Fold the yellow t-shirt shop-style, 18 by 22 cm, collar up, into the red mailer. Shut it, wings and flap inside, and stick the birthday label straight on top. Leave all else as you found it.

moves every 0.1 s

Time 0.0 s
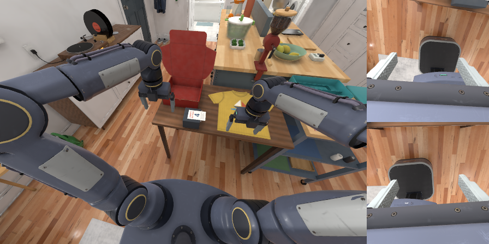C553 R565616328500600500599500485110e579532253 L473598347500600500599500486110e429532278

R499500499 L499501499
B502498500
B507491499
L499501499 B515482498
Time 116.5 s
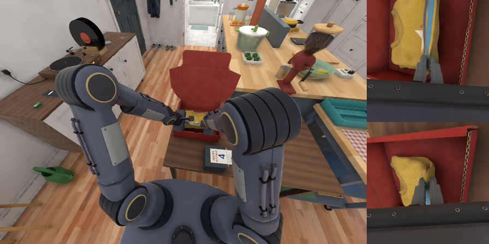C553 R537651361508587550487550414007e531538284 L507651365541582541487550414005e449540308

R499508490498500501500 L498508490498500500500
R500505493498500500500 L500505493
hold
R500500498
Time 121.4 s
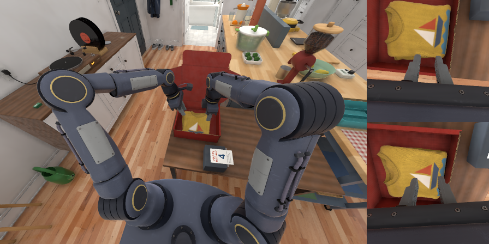C553 R534629361501600504502504400041e549537289 L501625367537593501486507401026e431546311

R493504497499484500500 L484493501500499498500
R492506497499482500507 L482492502501499497500
R492507498499481500500 L482491503501499497500
R492507497499480500506 L482490503501499498500
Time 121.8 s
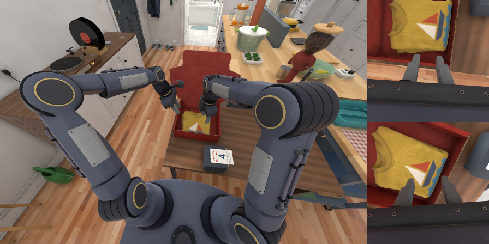C553 R531632361500600502529502404054e550538291 L494622369541591503488508401029e426545307

R493508497499481500500 L483490503501499498500
R493508497499481500506 L484491503501499497500
R493509497499480500500 L484490504501499497500
R494509497499481500506 L484490504501499498503
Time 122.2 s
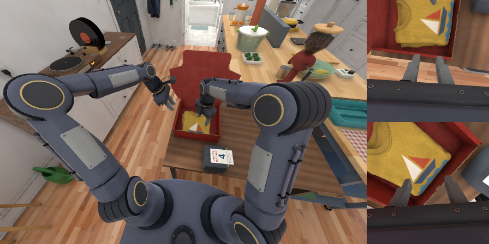C553 R528636360500600500556500417066e550540293 L486618371544590505490510401029e423544303

R493510497499481500500 L485490504501499498500
R493511497500481500506 L486490503501499497500
R494512497501481500500 L487490503501499497500
R494513497500480500506 L487489504501499498500
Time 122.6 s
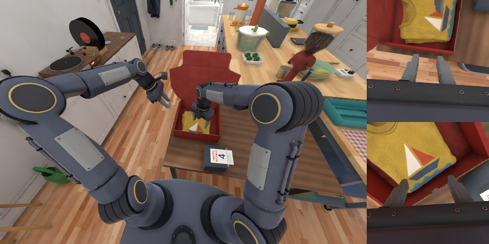C553 R525641359500600500577500437078e550541296 L480614373548588507492512401032e420543300

R494514498500481500500 L488488505501499497500
R494515498500481500506 L488487506502499496500
R495516497500481500500 L488485508502499496500
R496515497500481500506 L488484510501499497503
